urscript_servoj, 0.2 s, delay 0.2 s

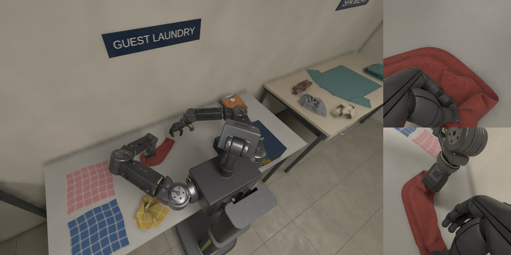R joints 84 30 -90 96 88 -50 -5, 518 11 151, 0 0 -100, 34 94 0, 37, tips 13 15 105, 18 64 105, 3 64 105, -11 65 102, -23 66 92. L joints 96 37 -126 94 84 -60 -56, 520 246 38, 32 63 -71, 28 66 70, 0, tips 13 -32 105, 18 -43 106, 3 -43 106, -11 -38 102, -23 -39 91. Torso joints 715. Base. Camera -147 306 1116, 54 -34 -77, -48 -88 5
servoj([1.4693, 0.5254, -1.5776, 1.6741, 1.5322, -0.8776, -0.0947]) # right
rq_move(139) # right
set_thumb([0.013, 0.015, 0.105]) # right
set_index([0.018, 0.064, 0.105]) # right
set_middle([0.003, 0.064, 0.105]) # right
set_ring([-0.011, 0.065, 0.102]) # right
set_little([-0.023, 0.066, 0.092]) # right
servoj([1.6804, 0.6513, -2.1916, 1.6402, 1.4697, -1.0488, -0.9786]) # left
rq_move(255) # left
set_thumb([0.013, -0.032, 0.105]) # left
set_index([0.018, -0.043, 0.106]) # left
set_middle([0.003, -0.043, 0.106]) # left
set_ring([-0.011, -0.038, 0.102]) # left
set_little([-0.023, -0.039, 0.091]) # left
set_torso([0.715])
set_base([0.000, 0.000, 0.0000])

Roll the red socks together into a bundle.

set_thumb([0.013, 0.014, 0.104]) # right
servoj([1.6849, 0.6702, -2.1802, 1.6342, 1.4988, -1.0518, -1.0083]) # left
rq_move(227) # left
set_thumb([0.013, -0.015, 0.106]) # left
set_index([0.018, -0.067, 0.108]) # left
set_middle([0.003, -0.067, 0.107]) # left
set_ring([-0.012, -0.071, 0.104]) # left
set_little([-0.026, -0.072, 0.092]) # left
set_base([0.000, 0.000, -0.0001])
